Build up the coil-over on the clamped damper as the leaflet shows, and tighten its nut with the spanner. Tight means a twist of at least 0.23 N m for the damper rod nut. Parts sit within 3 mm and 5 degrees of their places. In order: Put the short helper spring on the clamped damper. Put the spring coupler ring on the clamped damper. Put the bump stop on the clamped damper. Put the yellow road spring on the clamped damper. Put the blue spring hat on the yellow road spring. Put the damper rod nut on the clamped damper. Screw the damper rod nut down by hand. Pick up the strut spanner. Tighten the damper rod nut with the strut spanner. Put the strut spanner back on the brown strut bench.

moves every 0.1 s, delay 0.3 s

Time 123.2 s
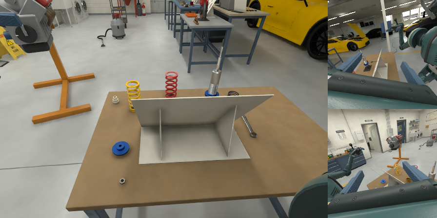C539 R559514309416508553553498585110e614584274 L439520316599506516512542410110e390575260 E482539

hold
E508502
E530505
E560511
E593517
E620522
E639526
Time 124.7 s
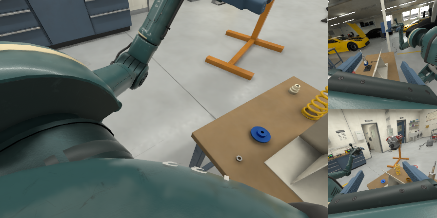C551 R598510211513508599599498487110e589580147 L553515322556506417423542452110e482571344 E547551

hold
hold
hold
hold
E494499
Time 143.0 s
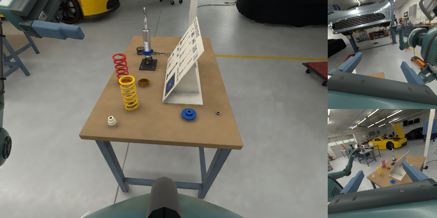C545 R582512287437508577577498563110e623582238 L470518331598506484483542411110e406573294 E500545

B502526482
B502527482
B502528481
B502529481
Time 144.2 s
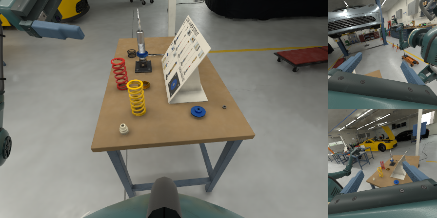C545 R582512287437508577577498563110e624582238 L470518331598506484482542411110e406573294 E500545

B502534477
B502535477
B502536476
B503536475
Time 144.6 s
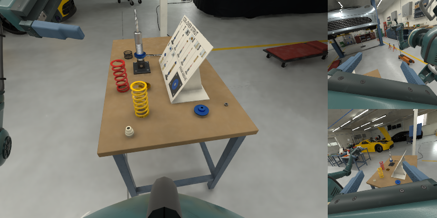C545 R582512287437508577577498563110e624582238 L470518331598506484482542411110e407573294 E500545

B503536475
B503537475
B502537475
B502538474
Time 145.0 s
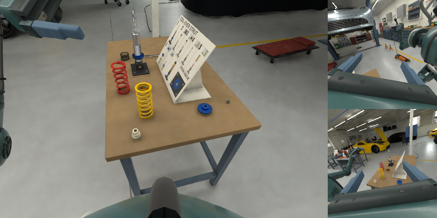C545 R582512287437508577577498563110e624582238 L470518331598506484482542411110e407573294 E500545

B502538474
B503538474
B503539473
B503539473
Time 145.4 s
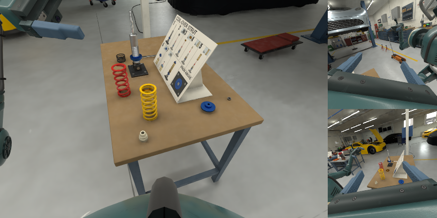C545 R582512287437508577577498563110e622582237 L470518331598506484482542411110e405573295 E500545

B503539473
B503540473
B503540473
B502540473
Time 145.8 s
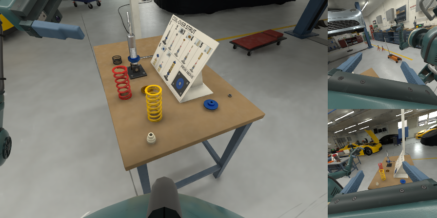C545 R582512287437508577577498563110e624582238 L470518331598506484482542411110e407573294 E500545

B502541472
B503541472
B503541473
B503540473
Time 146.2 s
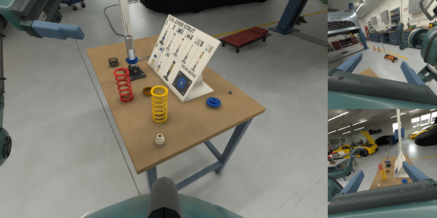C545 R582512287437508577577498563110e624582238 L470518331598506484482542411110e407573294 E500545

B503540472
B503541472
B503541472
B503541472
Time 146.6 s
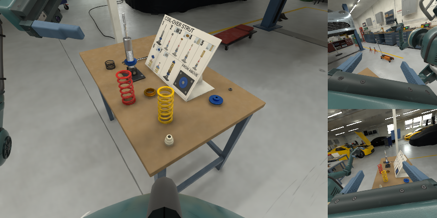C545 R582512287437508577577498563110e624582238 L470518331598506484482542411110e407573294 E500545

B503541472
B503541472
B503541472
B503541472
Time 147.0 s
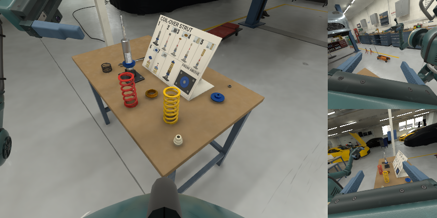C545 R582512287437508577577498563110e624582238 L470518331598506484482542411110e407573293 E500545

B503541472
B502540473
B502540473
B503540473
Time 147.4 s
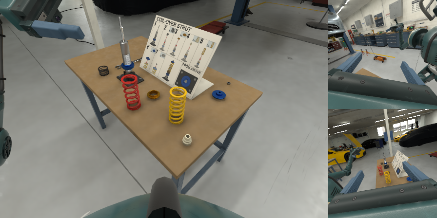C545 R582512287437508577577498563110e624582238 L470518331598506484482542411110e407573294 E500545

B503540472
B503540473
B503540473
B503539474
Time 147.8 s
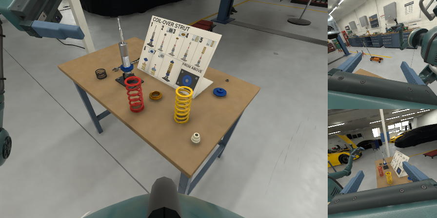C545 R582512287437508577577498563110e622582237 L470518331598506484482542411110e405573295 E500545

B503538474
B502538474
B502538474
B503538474
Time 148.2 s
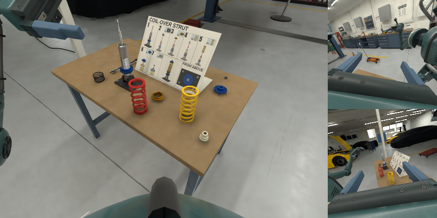C545 R582512287437508577577498563110e622582237 L470518331598506484482542411110e405573295 E500545

B503537474
B502537475
B502536476
B502536476
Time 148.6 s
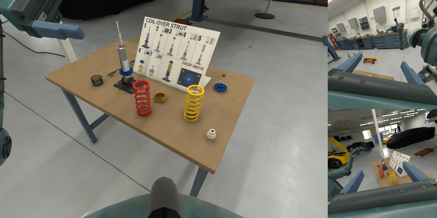C545 R582512287437508577577498563110e622582237 L470518331598506484482542411110e405573294 E500545

B503535476
B503535476
B502534476
B502533477
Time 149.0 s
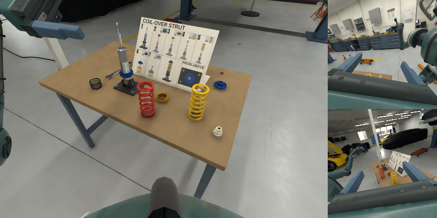C545 R582512287437508577577498563110e624582238 L470518331598506484482542411110e407573294 E500545

B502533478
B502532478
B502532478
B502531479
